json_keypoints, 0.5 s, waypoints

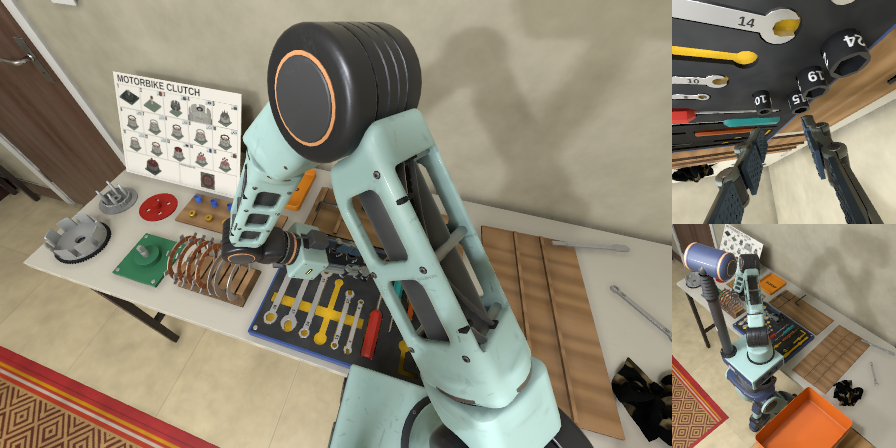R 335 207 89, 43 -67 -60, 85 53 0, 42. Base. Camera -9 157 680, 58 18 -80, 29 -96 0
{"arm": {"points": [284.0, 288.2, 161.2, 309.1, 190.8, 88.8, 361.5, 223.9, 88.9]}, "base": [0.0, 0.0, 0.000]}

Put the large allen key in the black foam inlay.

{"arm": {"points": [372.2, 259.1, 193.7, 405.4, 196.6, 92.0, 441.4, 247.1, 91.6]}, "base": [-0.2, 0.0, 0.000]}
